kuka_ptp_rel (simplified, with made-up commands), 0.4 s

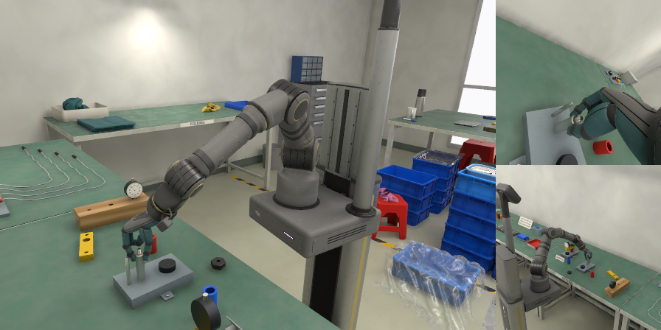R joints -41 41 -29 86 -21 42 80, 582 91 887, 0 0 -100, 70 -71 0, 4, tips 9 27 105, 18 50 106, 5 38 58. Torso joints 511. Base. Camera 744 762 1324, -52 -79 -32, -84 54 3

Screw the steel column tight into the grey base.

GRIP(0.4)
SET_thumb({thumb_x -0.8, thumb_y -7.8, thumb_z 1.5})
SET_index({index_x -2.8, index_y 7.6, index_z 2.6})
